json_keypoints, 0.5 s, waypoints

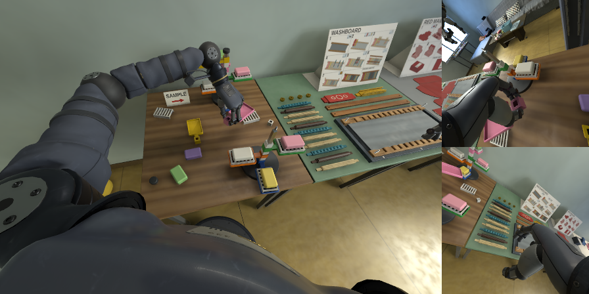R 429 -400 1100, 0 0 -100, 97 25 0, 70, tips 15 4 125, 23 89 126, 6 89 125, -10 40 66, -22 39 59. L 509 119 948, 1 1 -100, 43 90 1, 20, tips 15 -30 124, 24 -65 125, 7 -65 125, -10 -42 56, -22 -41 51. Base. Head 18 57. Camera 116 21 1376, 51 17 -84, 31 -95 0
{"right": {"points": [429.0, -399.9, 1219.8, 386.1, -411.9, 1099.7, 472.9, -389.0, 1099.9], "thumb": [15.3, 4.4, 124.6], "index": [23.4, 89.2, 125.6], "middle": [6.4, 89.0, 125.5], "ring": [-9.9, 40.4, 66.2], "little": [-21.6, 38.8, 59.5]}, "left": {"points": [507.9, 118.2, 1068.2, 517.4, 137.1, 948.3, 500.0, 100.8, 948.0], "thumb": [15.5, -30.1, 123.7], "index": [23.8, -65.3, 125.0], "middle": [6.9, -65.5, 125.1], "ring": [-9.7, -42.2, 56.2], "little": [-21.9, -41.4, 50.7]}, "base": [0.0, 0.0, 0.000], "head": [0.314, 1.001]}

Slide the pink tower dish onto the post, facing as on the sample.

{"right": {"points": [428.8, -400.0, 1219.7, 386.0, -411.9, 1099.6, 472.7, -389.1, 1099.9], "index": [23.3, 89.4, 125.6], "middle": [6.3, 88.4, 125.5], "ring": [-9.9, 40.5, 66.0], "little": [-21.4, 38.7, 59.6]}, "left": {"points": [465.3, 16.3, 1163.9, 464.2, 28.8, 1043.9, 466.9, 3.7, 1043.9], "thumb": [17.5, -55.8, 113.7], "index": [21.3, -51.0, 120.0], "middle": [5.9, -51.8, 119.5], "ring": [-9.8, -42.0, 56.4], "little": [-21.4, -41.0, 51.5]}, "base": [-0.2, 0.0, 0.000]}
